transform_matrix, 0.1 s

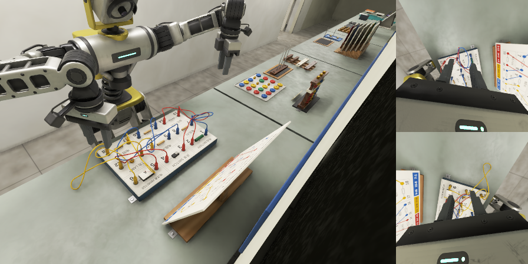R 346 -259 1045, 0 -1 -100, -87 -50 0, 38. L 365 257 1114, 0 1 -100, 87 -50 0, 38. Base. Camera 779 -411 1470, -44 60 -67, 74 66 11
right matrix: 0.496 -0.869 0.000 0.346 -0.869 -0.496 -0.006 -0.259 0.005 0.003 -1.000 1.045; gripper: 0.038
left matrix: 0.497 0.868 0.004 0.365 0.868 -0.497 0.006 0.257 0.007 0.000 -1.000 1.114; gripper: 0.038
base: 0.000 0.000 0.000

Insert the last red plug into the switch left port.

done
